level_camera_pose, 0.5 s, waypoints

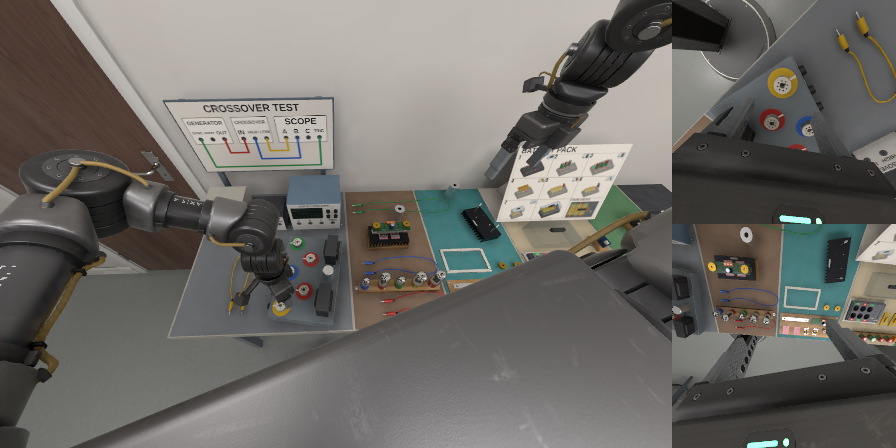R 394 336 390, 0 100 0, 94 0 34, 110. L -157 626 204, -3 100 -4, -63 1 78, 80. Base. Camera 1620, 0 82 57, 100 0 0
R599584347500600500594500534110 L461656301497600496437501578080 B500500500

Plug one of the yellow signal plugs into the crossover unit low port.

R599584348 L436666301493597476404501528026
